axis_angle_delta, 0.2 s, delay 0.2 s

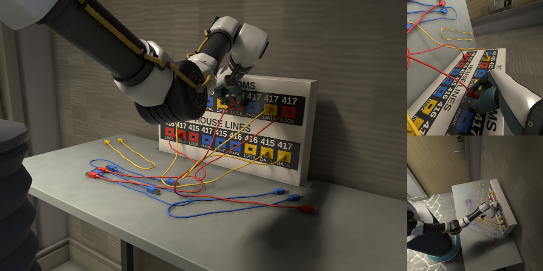R 687 -361 1066, 58 -27 -77, 40 92 -3, 5, tips 20 31 124, 20 59 126, 7 45 63, -10 43 56, -22 42 51. Base. Camera -260 -454 1219, 95 18 -26, 19 -98 3

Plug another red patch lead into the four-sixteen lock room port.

position: -1.9 0.6 -0.5; rotation: -0.75 0.47 -0.45 0.2; gripper: 1.0; thumb: 0.0 -0.3 0.0; index: 0.1 0.4 0.0; middle: 0.0 0.0 0.0; ring: 0.0 0.0 0.0; little: 0.1 -0.1 0.0
base: 0.0 0.0 0.0
